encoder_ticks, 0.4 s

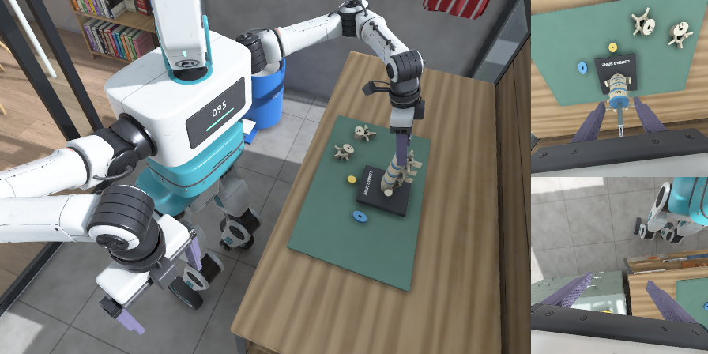R joints -9 117 33 109 -57 101 -148, 347 -371 280, 0 0 -100, 0 100 0, 128. L joints 111 52 -97 98 89 -89 61, 539 293 197, 30 8 -95, -27 96 0, 66. Torso joints 361. Base. Camera 600 -444 889, -35 50 -79, 80 60 2
1946,3380,2424,3284,1403,3195,364,128,3314,2638,943,3162,3058,1035,2739,66,361,0,0,2048

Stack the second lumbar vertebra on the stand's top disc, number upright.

1946,3381,2425,3284,1403,3195,364,128,3338,2690,962,3259,3071,998,2791,66,361,0,0,2048
